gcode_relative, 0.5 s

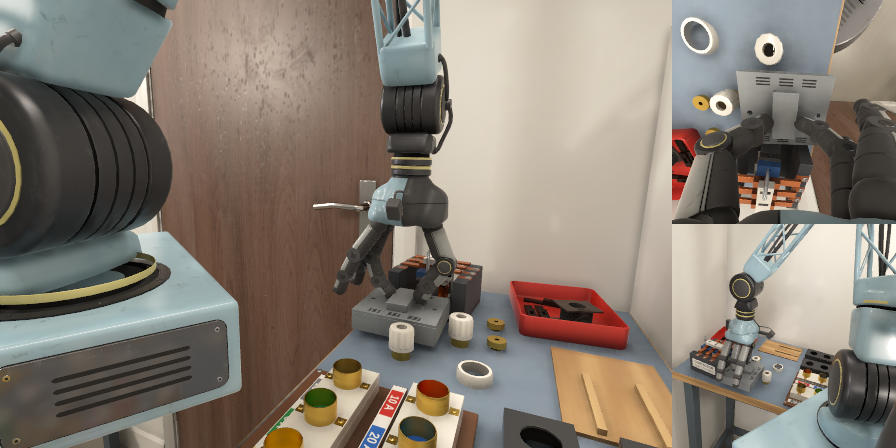R 481 17 67, -1 1 -100, -52 85 1, 27, tips 0 -26 175, 30 99 175, 0 24 177, -30 94 177. Camera 88 -397 264, 53 83 -17, 84 -54 0

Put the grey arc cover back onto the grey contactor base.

G91 G1 X-0.3 Y-0.7 Z47.5 A0.0 B0.0 C0.0 S12.6
